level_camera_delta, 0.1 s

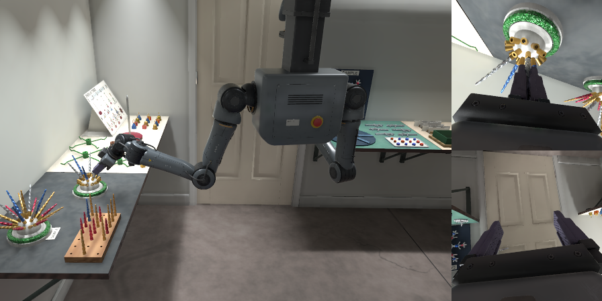R 377 682 1940, -23 63 74, -95 3 -32, 94. L -537 712 1437, -69 70 17, -3 21 -98, 9. Base. Camera 1594, 1 39 92, 100 -3 0

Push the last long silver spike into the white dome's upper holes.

R500500500 L499509499499499499491 B500500500
